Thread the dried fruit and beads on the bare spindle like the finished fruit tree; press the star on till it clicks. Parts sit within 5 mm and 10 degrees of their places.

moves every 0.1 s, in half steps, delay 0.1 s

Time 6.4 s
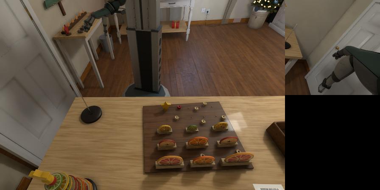C546 R427582464464588470427453450096t515488623i521606624m504606625e414486459

hold
Rm500498500
Ri498500500m500481499
Ri496500500m500456485
Ri495500500m501445462
Rm502458456
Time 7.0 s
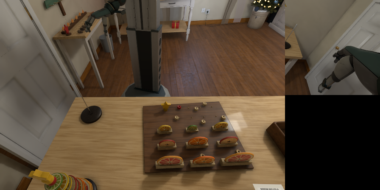C546 R427582464464588470427453450086t515488623i518605624m504573618e414486459

Ri498500500m502482468
hold
Rm501499493
hold
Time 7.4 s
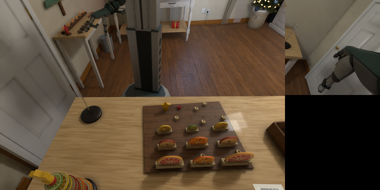C546 R427582464464588470427453450072t515488623i516605624m506544578e414486459

B500500504
B500500515
B500500530
B500500545
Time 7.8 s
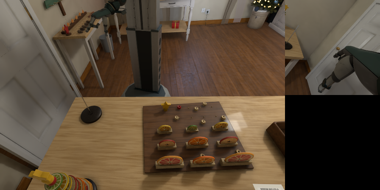C546 R428582462465588469429454448072t515488623i516605624m507543575e415486458

B500500556
R503500499 B500500564
B500500570
B500500572
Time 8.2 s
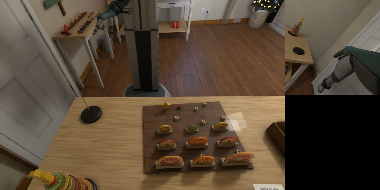C546 R440582453472588463439454436072t515488623i516605624m507543575e426486447

R500500500500500500500 B500500570
B500500565
B500500558
B500500548
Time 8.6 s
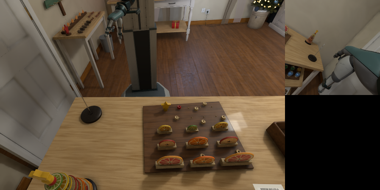C546 R456582445480588458454454425072t515488623i516605624m507543575e444486436

B500500535
B500500520
R498500499 B501500508
B508500510
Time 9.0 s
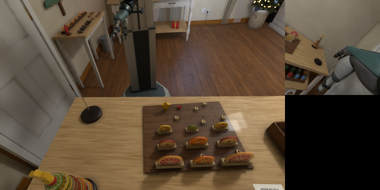C546 R463582442484588456461453421072t515488623i516605624m507543575e454486432

B517500522
B528501537
B537502549
B544502558
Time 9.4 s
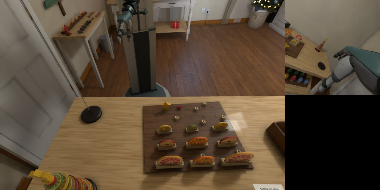C546 R472582432487588455467453418072t515488623i516605624m507543575e461486423

B549503565
R502500501 B553503571
B555504573
B555504573
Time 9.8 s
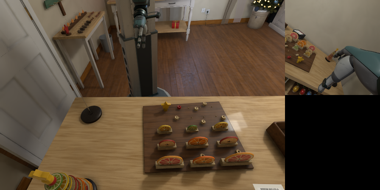C546 R496582410497588453485454413072t515488623i516605624m507543575e486486400

B553504571
B549503564
B544503556
B536502547
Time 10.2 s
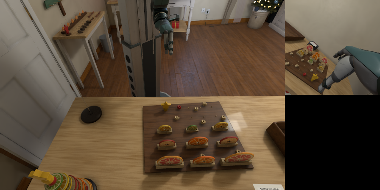C546 R525582392507588454503454411072t515488623i516605624m507543575e519486381

B528501536
R497498501 B518501522
B507501510
hold
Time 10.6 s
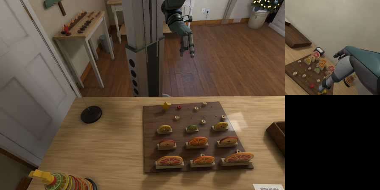C546 R540582386511589455512454412072t515488623i516605624m507543575e538486373

hold
R499500502
hold
hold
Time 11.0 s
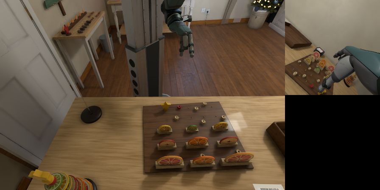C546 R540582387511588455512454412072t515488623i516605624m507543575e538486373

hold
R506506477503500499500t500504501i499496501
R515512448508500497500t500512501i499489501
R522516429512500497500t500513501i500489501
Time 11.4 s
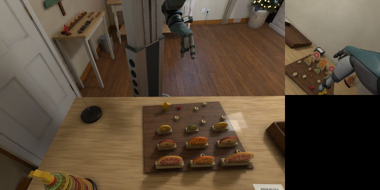C546 R541583383511589456512455412068t515490624i515603625m507543575e538484373

R523518420512500497500t500513500i500487500
R522518418512500497500t500512500i500487500
R523518416514502498500t500513500i500487500
R525520417514502498500t500514500i500487500
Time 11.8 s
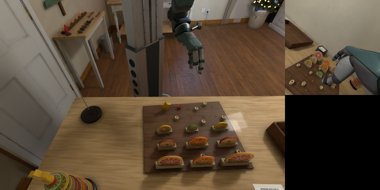C546 R546587366513592464510463408043t515507624i515585625m507543575e540472372

R525520417512502497500t500512500i500488500
R525520417512502497500t500510500i500488500
R525520417514502498500t500508500i500495500
R525520417514502498500t500508500i500495500
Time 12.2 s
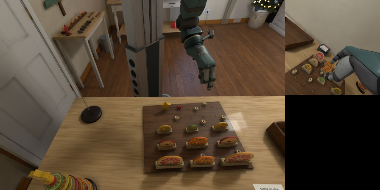C546 R552592348515595474508472404021t515521624i515571625m507543575e541464373

R525520417513502500500t500503500i500496500
R522520418512502499500i500499500
R522522418512504497500t500508498i501491498m500500498
R524522419512504497500t500501500i500499500m499500499
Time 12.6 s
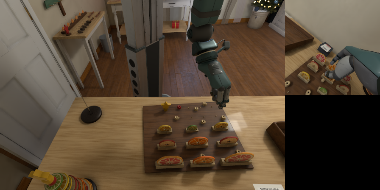C546 R557597330516597483506482402015t515525624i515567625m507543575e542463373

R524524419513504500500t501508498i501492498m500500498
R524524419513504500500t500498501i500503501m500500501
R524526419512504499500
R523530420512504499500i499504501
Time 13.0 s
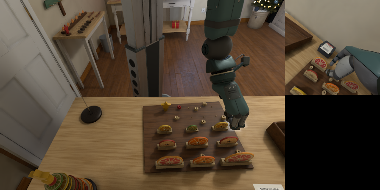C546 R563603312517598493503492400008t516530624i516563625m507543574e543469373

R524532425512502499500
R520534441507502499500
R515532463504502500500
R507520481
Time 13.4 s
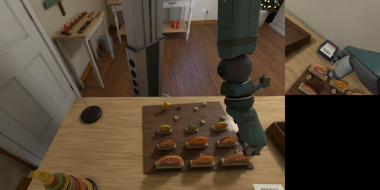C546 R568610299518598500501500400012t515528625i515566625m507543574e543483374

hold
R500502500498500499500
hold
R499504502
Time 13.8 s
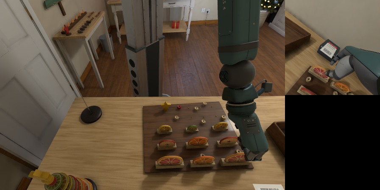C546 R569612297518598500501500400012t515528625i515566625m507543574e543488374

R502518501
R506534501500498500500
R508540502
R506536501t500506500i500496500
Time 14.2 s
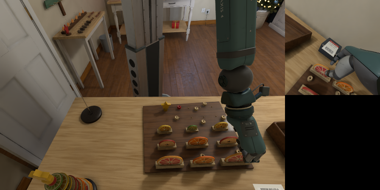C546 R570617297518598501502500400012t515528625i515566625m507543574e543493376

R503522499
Rt500506500i500495500
Rt500505500i501495500
R500498500t500505500i501495500
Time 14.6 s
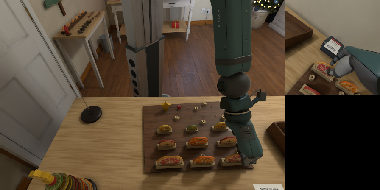C546 R570621297518598501502500400004t515534625i515561625m507543574e543500378

Rt500505500i501495500
Rt499505500i500495500
Rt499505500i500495500
Rt500502499i500499499
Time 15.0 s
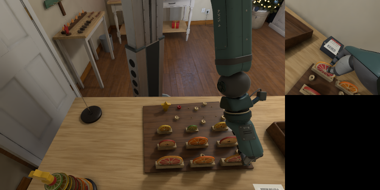C546 R570621297518598500502500400000t515539625i516556626m507543574e543499377

Rt501505498i501495498m500500499
Rt501509496i501491496m500500497
Rt501511496i502490496
R500496500m500500497
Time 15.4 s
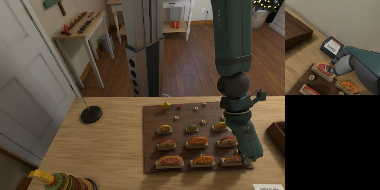C546 R570621297518598500502500400000t515540624i516555625m507543573e543499377

R500478500i502490497m500500497
R497460501m500500497
R494452504501504498500m500500497
R485452509501510494500
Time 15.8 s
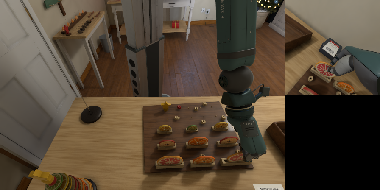C546 R570615297518598500501500400000t515540624i517555625m507543569e544493376

R463456518501522487500m500500497
R438462529502534481500
R415464540502548472500m500500497
R402466550501558465500
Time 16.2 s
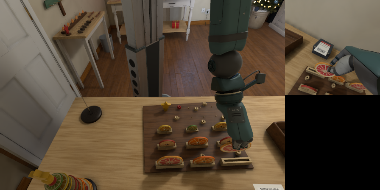C546 R560606302529596496481501402000t515540624i517555625m507544566e540479373

R396470553500562462500t502510497m500501498
R396474553499562464500
R396476553497562463500
R396478553497562463500
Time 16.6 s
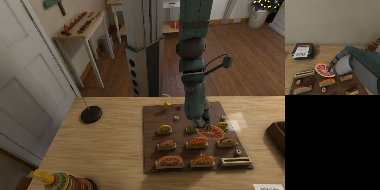C546 R539598313548584477441512420000t515540624i517555625m507544564e529468371

R395482555495562463500
R398482554493562464500
R400484555491562463500
R400484555490562465500
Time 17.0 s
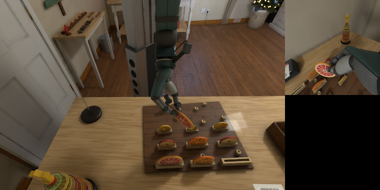C546 R517593324553568449417530453000t515540624i517555625m507545564e515463371

R400486555488560464500
R402486554485560465500
R402486554484562464500
R403488552484562464500
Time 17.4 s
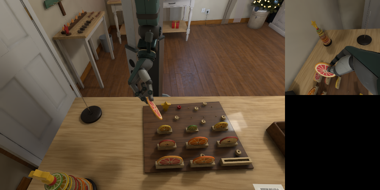C546 R496589334539548421415551489000t515540624i517555625m507545564e501463374

R405488553481560465500
R405488553478560466500
R405488553478560466500
R405490553476560465500
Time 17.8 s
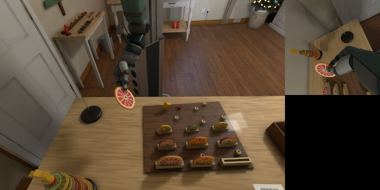C546 R474585345509528404433573515000t515540624i517555626m507545564e487464379

R406490551474560466500
R404492551473558468500
R404494551470558469500
R405496549470556469500
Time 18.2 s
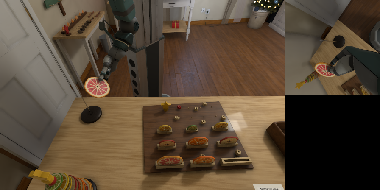C546 R453583356471511405463590522000t515540624i517555626m507545564e475465386

R414500544472550474500
R425506538475542478500
R448514527481530485500
R467518518489518491500
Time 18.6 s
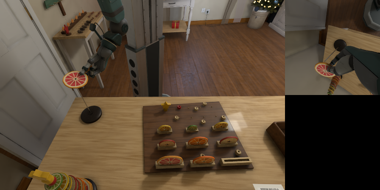C546 R435583365441502419488599511000t515540624i517555626m507545564e465466393

R484512510495508496500
hold
hold
R500500500500500500500
R500500500501500498500
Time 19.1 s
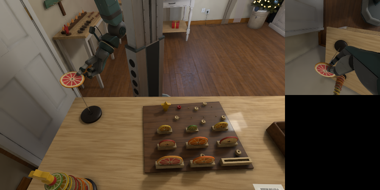C546 R431585367437501423491599509000t515540624i517555626m507545564e463468395

R499504502508500493500
R499506502511500490500
R499512502508500493500
R499518502
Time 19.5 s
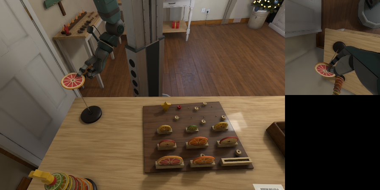C546 R431587367437508423496599514000t515540624i517555626m507545564e463466396

R498524499
R500534500t503510497m500501499
R500556500
R500578500
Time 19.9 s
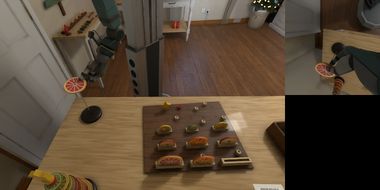C546 R431593367437509423496599514000t516540624i517555626m507545563e463471395

R500588500
R502588501501500498500
R502586501
R500580500503500497500
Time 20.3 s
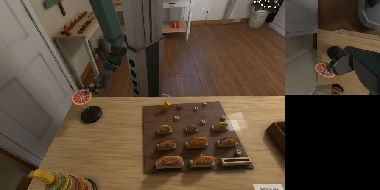C546 R431612367437509423497599514000t516540624i517555626m507546563e464489397

R500570500509500489500
R500560500517500482500
R500548500519500482500
R498536499516500485500t502507497i501492497
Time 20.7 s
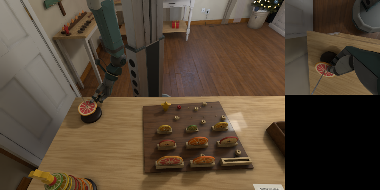C546 R431628367438521424505597522000t516540624i517555626m507546563e466500399

R498520499509500489500t500502499i500497499
R500506500504500495500t500499500i500501500
Rt500497500i500504500
Rt500495500i500505500
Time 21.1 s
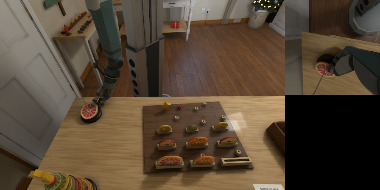C546 R431632367439529426511595528000t516538625i517556626m507546563e467501399

Rt500494500i499506500m500498504
Ri499504500m500499504
Rt499498500m500500505
Rm500500503
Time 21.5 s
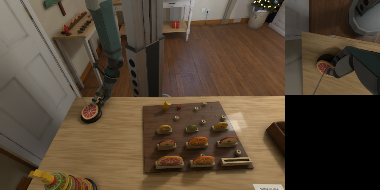C546 R431632367439529426511595528005t516533625i516562626m507544566e467501399

R503500503m500498505
R514500517m500498505
R526500530i499499500m499500505
R536498532503494503500m500500502
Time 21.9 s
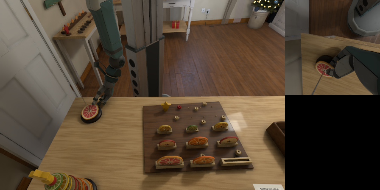C546 R433632369439529426510595528005t515533625i516562626m507542572e466501399

R543494526507484508500t500494500i499505500m500501502
R555486510515466516500t500492500i500507500
R568480496520450523500i500507500
R573478485522440528500
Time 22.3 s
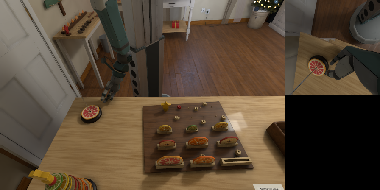C546 R444629373451530418496593536013t515527625i515567626m507544575e467500398

R574476477522436530500
R573478470522434530500
R573480465522434530500
R574480464521434532500
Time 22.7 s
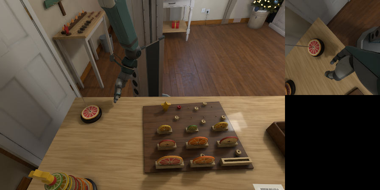C546 R461625368486538409457581540017t515525624i515569626m507544575e473497391

R575482462520432533500
R574484459518432533500
R573486461516434532500
R575488462515434534500
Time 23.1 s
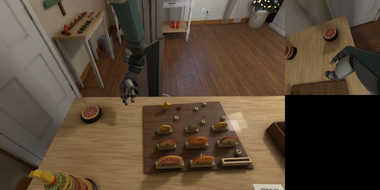C546 R478622360520552417424561520017t515525624i515569626m507544575e482493384

R574490464515432535500
R577492467512432536500
R576494469510434535500
R577496472510434535500
